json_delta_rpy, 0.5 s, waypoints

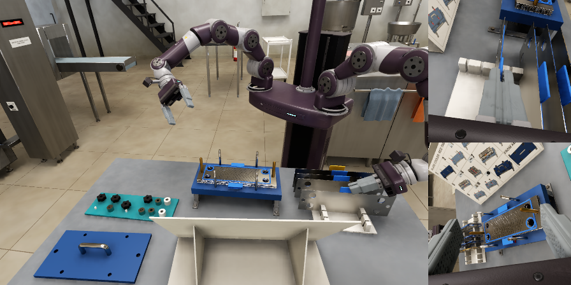R 595 -100 298, 21 81 -54, 46 -57 -68, 93. L 322 425 118, 56 -66 -50, -76 -65 1, 3. Base. Camera 1003 587 651, -54 -66 -52, -76 65 -4

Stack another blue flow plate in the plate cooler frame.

{"right": {"grip": 1.00}, "left": {"position": {"x": 0.3, "y": 0.0, "z": 49.7}, "rotation": {"roll": -0.1, "pitch": 0.1, "yaw": 0.0}, "grip": 0.00}, "base": {"forward": 0.0, "left": 0.1, "turn_left": 0.0}}
